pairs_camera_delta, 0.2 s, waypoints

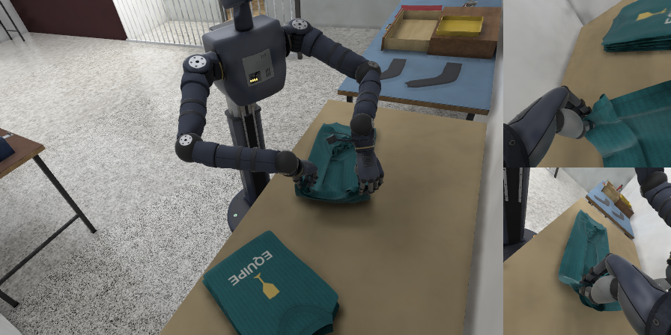R 177 58 1128, 15 72 67, 56 -62 54, 0, tips 15 37 125, 22 51 126, 5 53 126, -13 47 122, -28 49 109. L 373 77 1065, 15 73 67, -5 -67 74, 3, tips 14 -34 125, 21 -53 126, 1 -53 127, -13 -48 122, -28 -49 109. Base. Camera 942, -15 -74 -66

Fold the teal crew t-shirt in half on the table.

R: position x=+4 y=-32 z=+1 rotation rx=-1.0 ry=-0.2 rz=+0.4 thumb thumb_x=+6 thumb_y=+46 thumb_z=-27 index index_x=-4 index_y=-26 index_z=-14 middle middle_x=+0 middle_y=-15 middle_z=-8 ring ring_x=+0 ring_y=+0 ring_z=+0 little little_x=+0 little_y=+0 little_z=+0 | L: position x=+4 y=-32 z=-1 rotation rx=-1.0 ry=-0.2 rz=+0.4 grip=-3 thumb thumb_x=+8 thumb_y=-47 thumb_z=-27 index index_x=-3 index_y=+27 index_z=-14 middle middle_x=+4 middle_y=+16 middle_z=-8 ring ring_x=+0 ring_y=+1 ring_z=+0 little little_x=+0 little_y=-1 little_z=+0 | base forward=+0 left=+0 turn_left=+0.0
